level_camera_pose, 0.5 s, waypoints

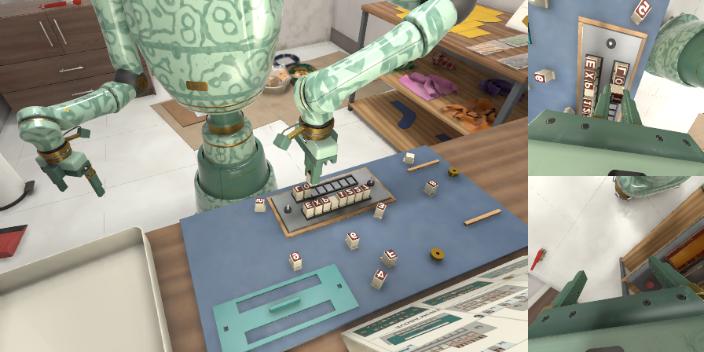R -535 583 594, 0 100 0, 98 0 -22, 110. L 87 494 522, 0 100 0, -33 0 94, 19. Base. Camera 585, -4 69 73, 100 5 0
R366646399500600500598500478110 L522624380500600500467500594019 B500500500

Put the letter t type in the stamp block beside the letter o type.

R366646398 L524625382500600500465500594011
